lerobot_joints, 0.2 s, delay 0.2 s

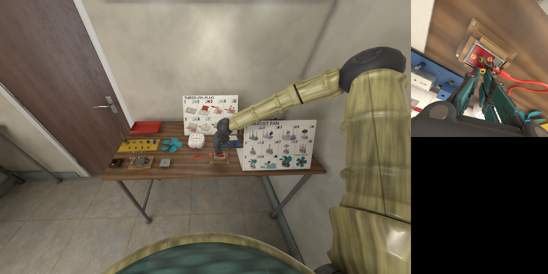R joints 119 31 38 112 84 40 -116, 744 -140 73, 29 7 -96, -25 97 -1, 11. Torso joints 702. Camera 134 -8 709, 75 -7 -66, -9 -100 0
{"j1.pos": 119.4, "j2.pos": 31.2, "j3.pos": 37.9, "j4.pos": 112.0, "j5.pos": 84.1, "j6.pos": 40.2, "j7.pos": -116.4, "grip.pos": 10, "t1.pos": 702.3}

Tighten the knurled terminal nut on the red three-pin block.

{"j1.pos": 113.5, "j2.pos": 31.7, "j3.pos": 46.6, "j4.pos": 110.3, "j5.pos": 81.1, "j6.pos": 59.6, "j7.pos": -71.5, "grip.pos": 0, "t1.pos": 703.3}
